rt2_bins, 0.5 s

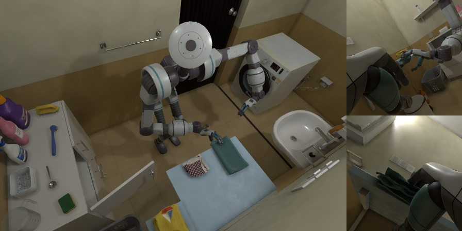R 538 112 772, 97 -2 -24, 24 1 97, 88, tips 21 4 153, 30 112 154, 6 112 154. L 412 506 766, 15 -63 -76, -21 74 -65, 24, tips 21 -36 153, 30 -80 154, 6 -81 154. Base. Camera 813 -607 2055, -45 36 -82, 55 83 6

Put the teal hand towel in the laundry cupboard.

0 121 129 128 128 125 126 70 128 128 128 129 128 129 127 129 129 128 128 128 128 128 128 203 128 128 128 128 128 128 128 128 128 128 128 128
